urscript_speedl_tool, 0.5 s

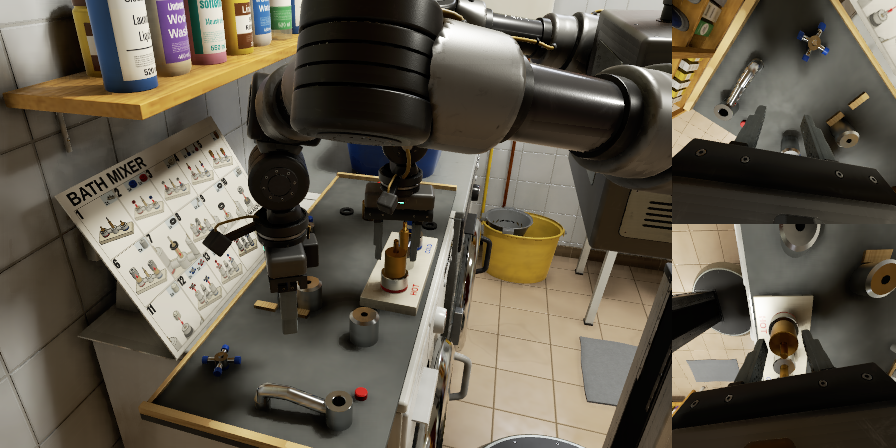R 100 454 751, -1 100 0, -99 -1 11, 49. L -72 438 566, 0 100 0, -20 0 98, 50. Base. Camera 1407, 0 47 88, 100 1 0

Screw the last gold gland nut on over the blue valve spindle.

speedl(in_tool([-0.095, 0.019, -0.157, 0.01, -0.01, -0.71]), a=5) # right
rq_move(135) # right
speedl(in_tool([0.000, 0.000, 0.000, 0.00, 0.00, 0.00]), a=5) # left
rq_move(140) # left
set_base([0.000, 0.000, 0.000])
